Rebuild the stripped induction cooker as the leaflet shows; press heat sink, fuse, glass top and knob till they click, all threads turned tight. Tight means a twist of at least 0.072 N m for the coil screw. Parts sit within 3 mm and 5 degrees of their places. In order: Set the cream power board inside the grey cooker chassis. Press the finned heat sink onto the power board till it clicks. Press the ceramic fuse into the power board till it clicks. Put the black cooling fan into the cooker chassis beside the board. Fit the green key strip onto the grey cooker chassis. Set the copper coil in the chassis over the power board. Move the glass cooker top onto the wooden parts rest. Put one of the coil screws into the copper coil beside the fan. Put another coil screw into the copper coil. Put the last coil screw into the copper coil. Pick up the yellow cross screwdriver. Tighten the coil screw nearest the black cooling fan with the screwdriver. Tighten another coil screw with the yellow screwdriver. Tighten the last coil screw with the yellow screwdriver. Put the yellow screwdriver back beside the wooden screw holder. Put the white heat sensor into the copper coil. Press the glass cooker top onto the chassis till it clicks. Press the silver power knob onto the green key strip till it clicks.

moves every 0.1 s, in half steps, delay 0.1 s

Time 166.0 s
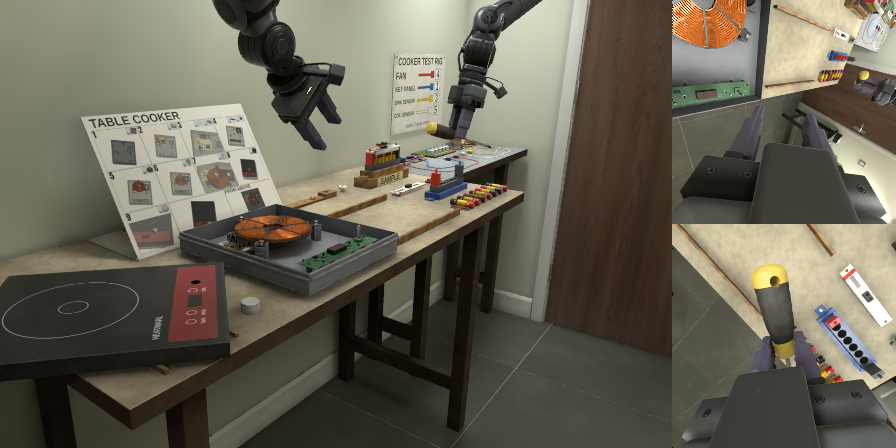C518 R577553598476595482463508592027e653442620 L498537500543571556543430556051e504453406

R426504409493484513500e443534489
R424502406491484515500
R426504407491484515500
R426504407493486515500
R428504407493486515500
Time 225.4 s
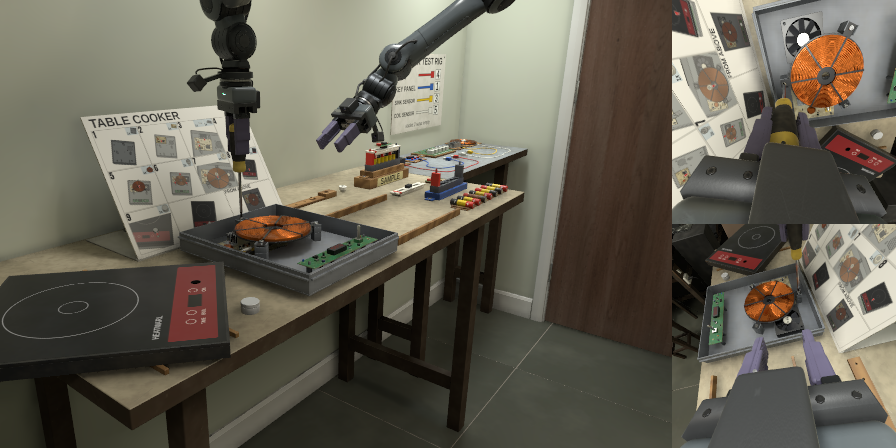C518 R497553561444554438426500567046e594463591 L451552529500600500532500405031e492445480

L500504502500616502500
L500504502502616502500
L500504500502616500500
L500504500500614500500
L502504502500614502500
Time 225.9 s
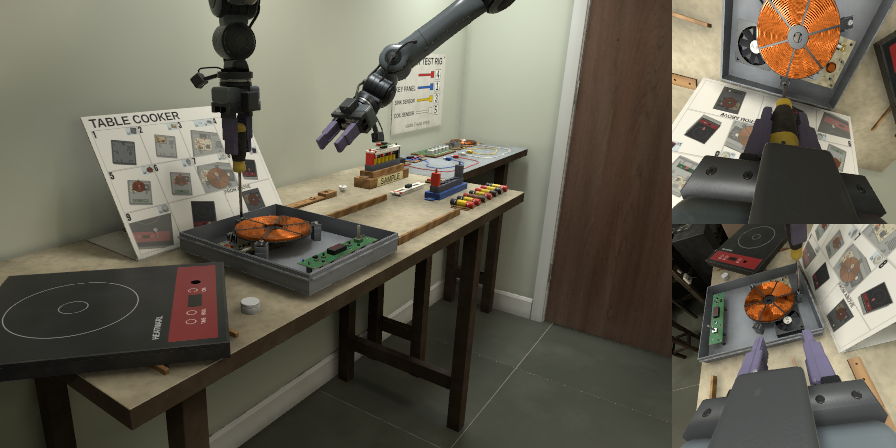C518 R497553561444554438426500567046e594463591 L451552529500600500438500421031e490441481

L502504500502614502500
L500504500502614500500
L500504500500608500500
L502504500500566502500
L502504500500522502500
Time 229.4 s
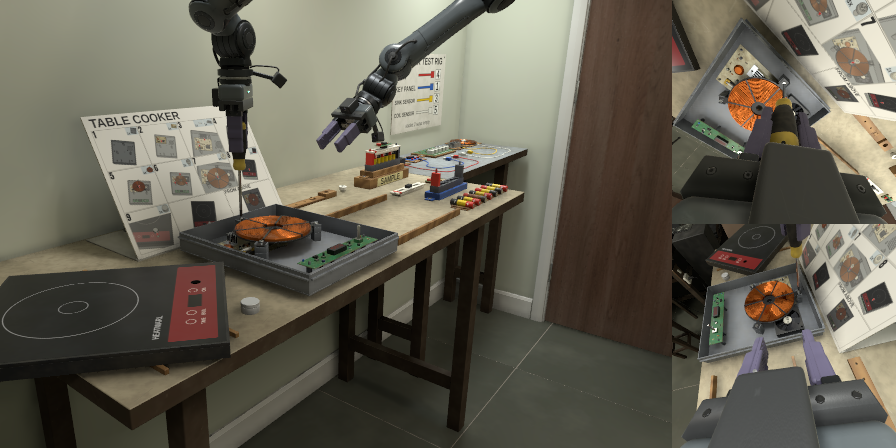C518 R497553562444554438426500567046e594463591 L451550529500600500506500600031e496454476

hold
L500500500
L500506500500508500500
L500512500500522498500
L500508500500560498500
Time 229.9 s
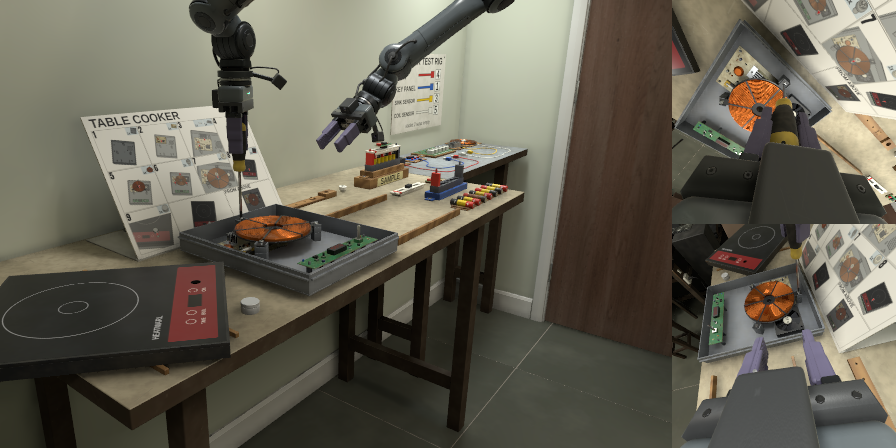C518 R497553562444554438426500567046e594463591 L451551529501600500514500599031e496453477

L502506500502596500500
L502504500502610502500
L502504500500614502500
L500504500500614500500
L500504500500614500500
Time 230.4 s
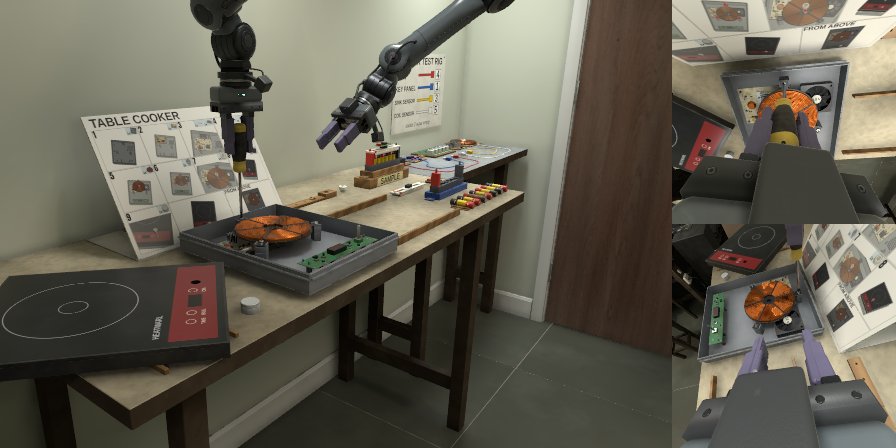C518 R497553562444554438426500567046e594463591 L451552529501600499591499541031e495450480

L500504498500616500500
L500504498500616502500
L500504500500614502500
L500504500500616502500
L500504500500616502500
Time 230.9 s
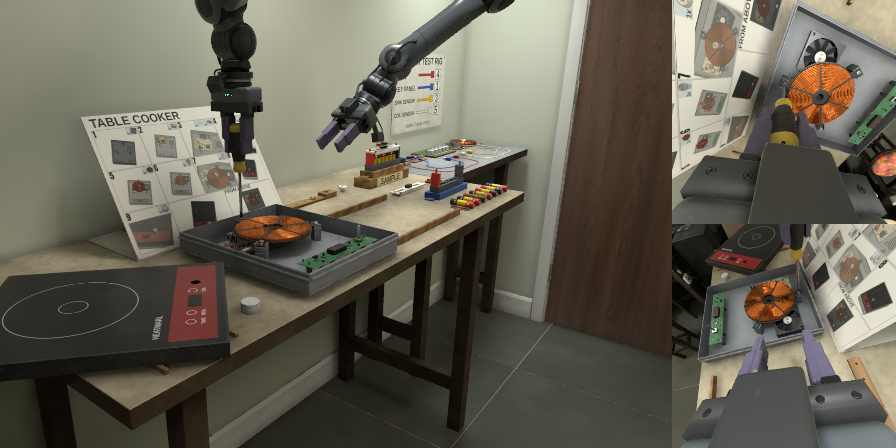C518 R497553562444554438426500567046e594463591 L451552529500600499577499437031e494447481

L498504500502616500500
L498504500500614500500e493482503
L500504500500614502500
L500504500500614502500
L500504500502614502500
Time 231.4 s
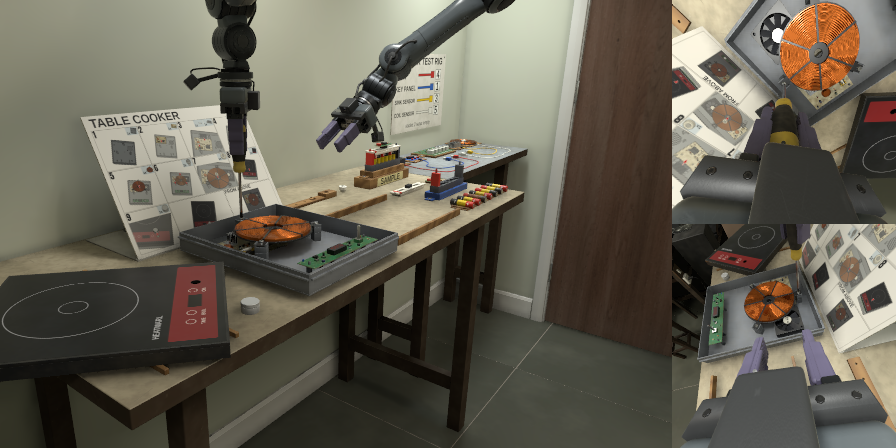C518 R497553562444554438426500567046e594463591 L451552529500600500478500402031e491443482

L500504500502616502500
L500504500500616502500
L500504502500614502500
L500504500500614502500
L500504500500614500500
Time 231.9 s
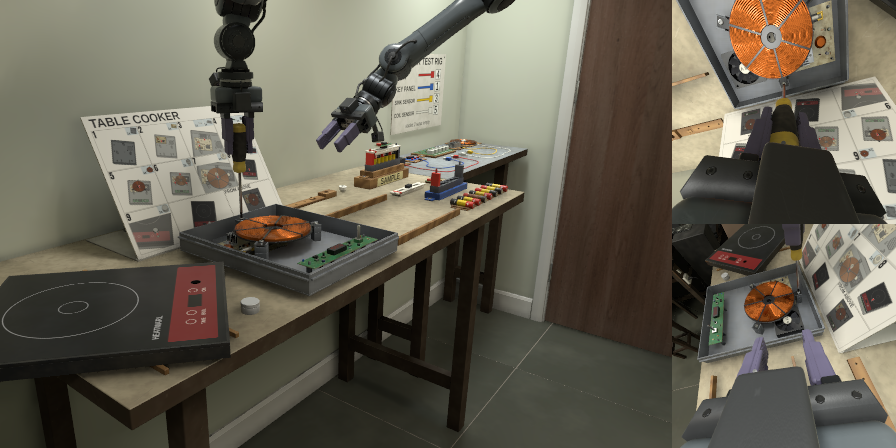C518 R497553562444554438426500567046e594463591 L451552529500600500406500465031e489439482

L500504500500606502500
L500504500500566502500
hold
hold
L500504500500500502500
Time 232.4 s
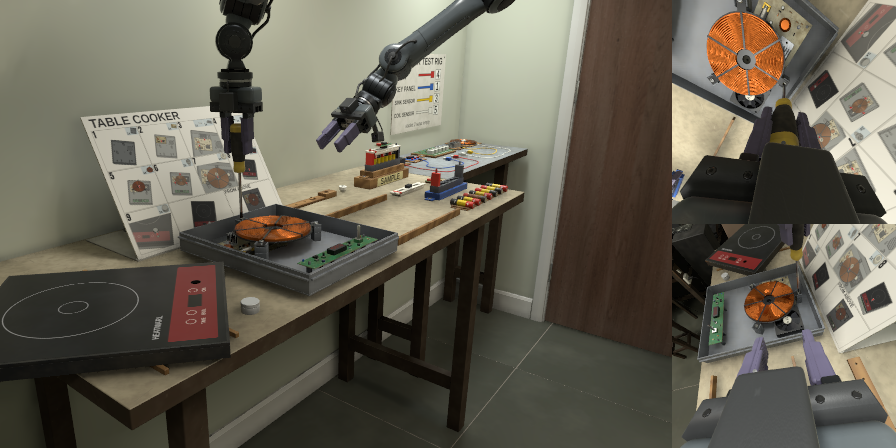C518 R497553562444554438426500567046e594463591 L451552529500600500404500526031e489435484

hold
L500498500500496502500
L500492498502484502500
L498492500502444500500
L498494502500404500500
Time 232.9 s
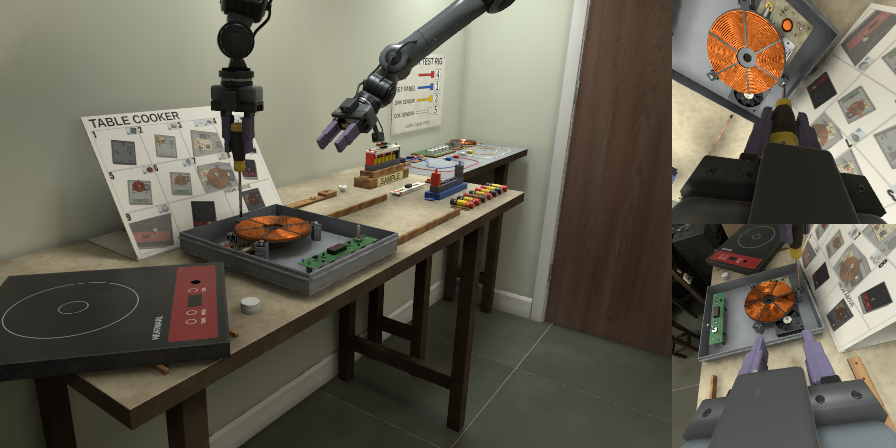C518 R497553561444554438426500567046e594463591 L451551529499600501400499507031e488435482

L502500500500388500500
L500500500500386500500
L498500498500386500500
L500500500500386500500
L500500500500386500500
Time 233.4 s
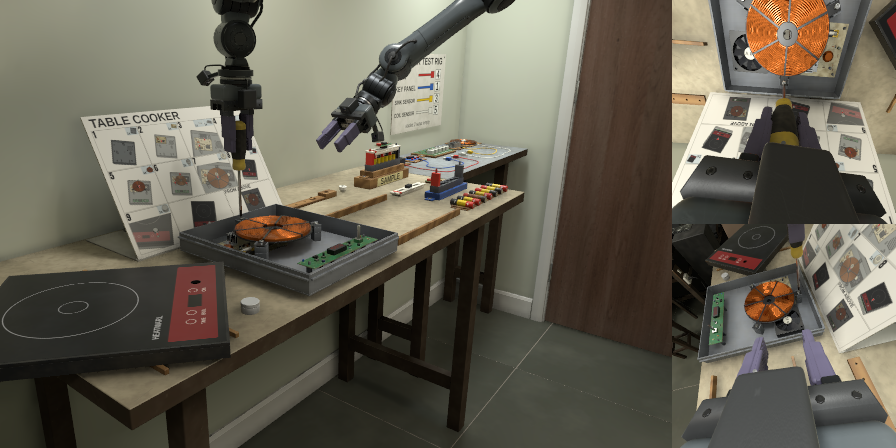C518 R497553562444554438426500567046e594463591 L451551529499600500439499421031e489440481

L502500500500386500500
L502500500500386500500
L500500500500386500500
L500500500500386500500
L500500502500386500500
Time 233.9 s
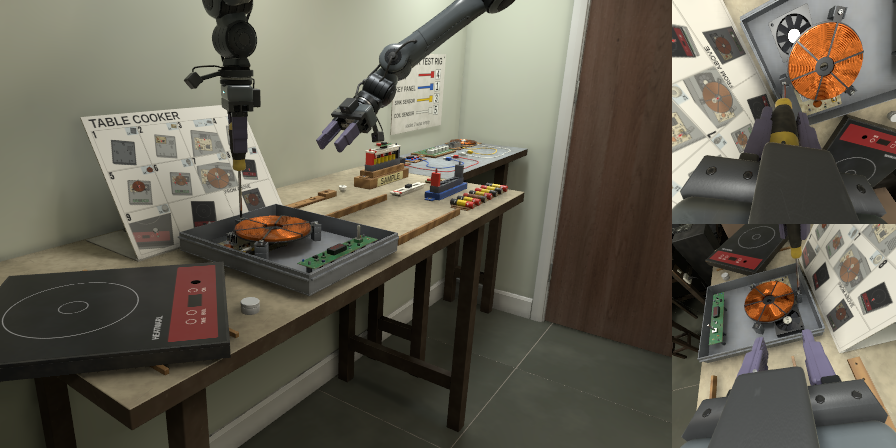C518 R497553562444554438426500567046e594463591 L451551529500600500554500416031e492446480

L500500500500386500500
L500498500500386500500
L498500498500386500500
L500500500502384500500
L502500500500386500500
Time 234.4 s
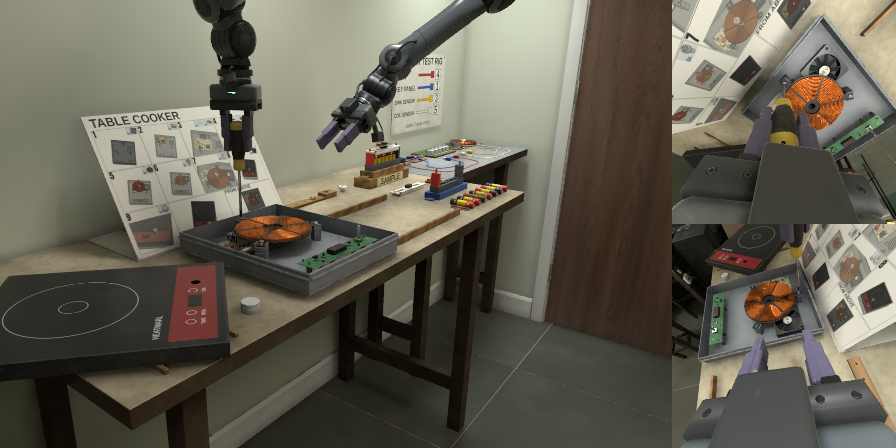C518 R497553562444554438426500567046e594463591 L451551529500600500599500511031e493449478

L500500500500386500500
L500500502500386500500
L498500500500384500500
L500500500502386500500
L500500500500394500500
